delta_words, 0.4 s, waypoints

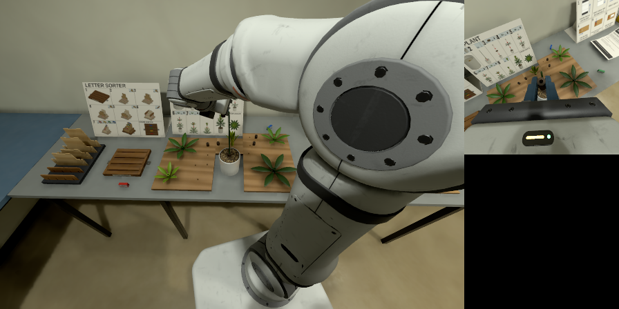R -31 358 518, 32 68 66, 90 0 -44, 15. Base. Camera 739, 0 75 66, 100 0 0

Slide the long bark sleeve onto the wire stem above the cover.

R right 18 down 3 away 37 tipaway 0 close 15 B500500500
